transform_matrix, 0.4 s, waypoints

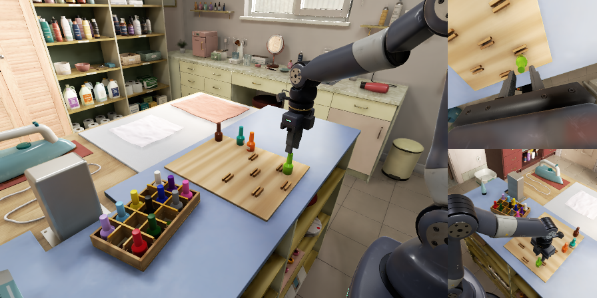R 453 -162 108, 0 1 -100, -8 -100 -1, 30. Base. Camera 205 499 492, 53 -68 -51, -78 -63 2
matrix: 0.997 -0.081 0.002 0.453 -0.081 -0.997 0.006 -0.162 0.001 -0.007 -1.000 0.108; gripper: 0.030
base: 0.000 0.000 0.000

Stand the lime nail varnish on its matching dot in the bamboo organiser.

matrix: 0.997 -0.073 -0.006 0.454 -0.073 -0.997 0.003 -0.160 -0.007 -0.002 -1.000 0.076
